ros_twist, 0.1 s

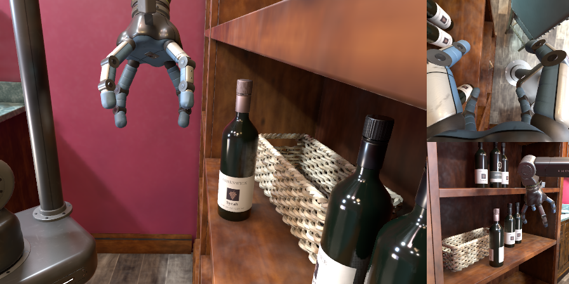R 306 198 1175, 40 -32 -86, -92 -15 -37, 126, tips 0 -71 146, 71 0 147, 0 71 147, -71 0 147. Camera 675 -79 1287, -62 71 -33, 74 67 5

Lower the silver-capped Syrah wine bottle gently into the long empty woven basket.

twist: {linear: {x: -0.027, y: 0.040, z: -0.069}, angular: {x: 0.82, y: -0.22, z: -0.53}}
gripper: {position: 0.126}
thumb: {thumb_x: 0.000, thumb_y: 0.000, thumb_z: 0.000}
index: {index_x: 0.000, index_y: 0.000, index_z: 0.000}
middle: {middle_x: 0.000, middle_y: 0.000, middle_z: 0.000}
ring: {ring_x: 0.000, ring_y: 0.000, ring_z: 0.000}
